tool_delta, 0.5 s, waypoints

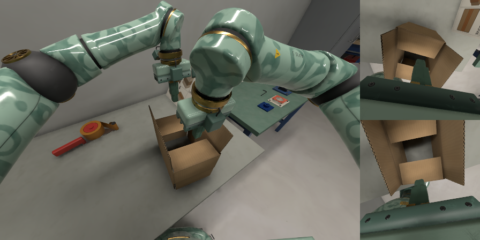R 46 261 204, -6 99 12, 91 1 42, 0. L -19 259 363, 6 99 -13, 91 0 42, 0. Base. Head -3 46. Camera 571, 0 72 70, 100 0 0

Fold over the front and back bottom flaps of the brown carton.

R545632508525485504501 L458380507476515505501 B500500500
